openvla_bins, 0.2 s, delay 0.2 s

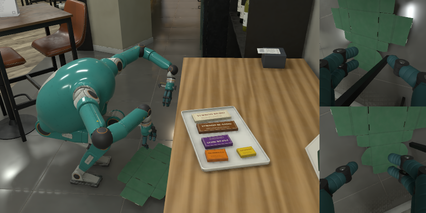R -55 197 1765, 10 75 66, 40 -64 66, 47, tips 0 -33 146, 12 32 147, -12 32 147. L 50 -16 2178, -16 99 2, 28 3 96, 45, tips 0 32 146, 12 -30 147, -12 -30 147. Base. Camera 1487, -3 -86 -50

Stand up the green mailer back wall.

104 168 134 145 129 124 108 128 127 128 128 128 128 128 128 128 127 148 155 115 124 136 113 128 129 128 128 127 128 128 127 128 128 128 128
